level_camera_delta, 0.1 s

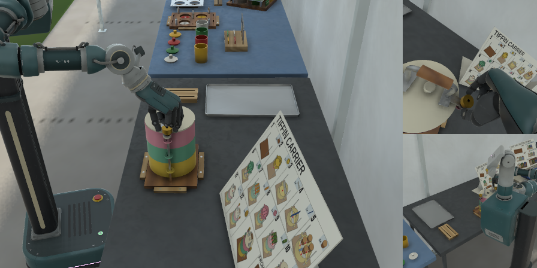R -98 666 978, 0 100 0, 98 0 -18, 18, tips 13 24 125, 17 68 126, 6 45 69, -10 42 61, -21 41 56. Base. Camera 867, -1 58 82, 100 1 0

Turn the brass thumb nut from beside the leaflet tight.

R500501500500500500493t485507500i514494500m500500500r500500500l500500499 B500500500
